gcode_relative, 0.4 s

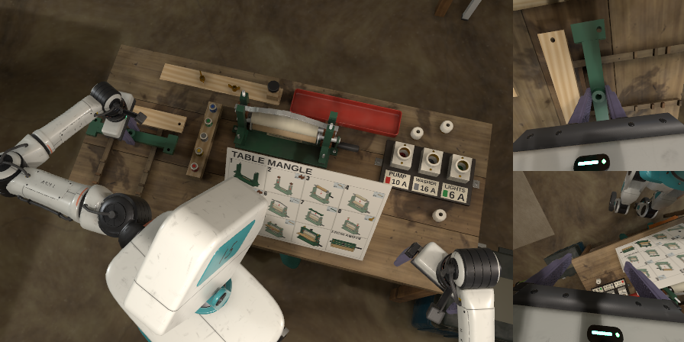R 394 -308 1151, 0 0 -100, 0 100 0, 128. L 217 560 818, 0 0 -100, -87 -50 0, 32. Base. Camera 94 -146 2214, 21 24 -95, 70 -71 -3

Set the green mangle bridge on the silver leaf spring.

T2 G91 G1 X22.0 Y-56.8 Z63.8 A0.0 B0.0 C0.0 S0.0
